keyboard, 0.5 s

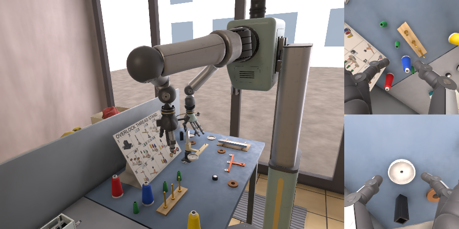R 103 666 1510, 0 100 -1, 69 0 -73, 73, tips 0 -46 145, 23 102 129, 0 44 146, -23 102 129. L -30 454 889, 1 100 0, 24 0 -97, 46, tips 0 32 144, 23 -103 129, 0 -31 146, -23 -100 132. Base. Camera 701, -2 33 94, 100 5 0

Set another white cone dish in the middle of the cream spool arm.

R> a1 f15 x1 thumb 0 2 0 middle 0 -1 0
